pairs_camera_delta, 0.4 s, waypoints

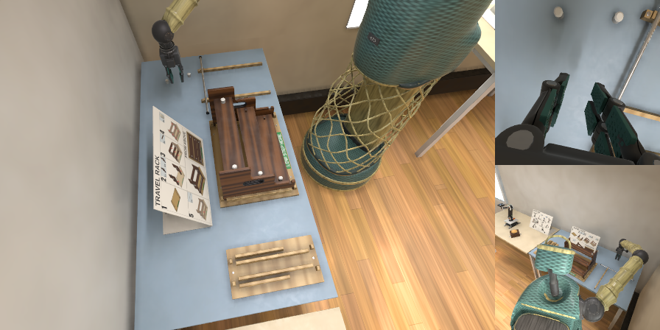R -338 -421 1302, 1 49 87, 99 -15 8, 36. Base. Camera 1059, 0 -49 -87

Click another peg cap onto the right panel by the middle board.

position x=-90 y=-33 z=+118 rotation rx=+0.0 ry=-0.4 rz=+0.2
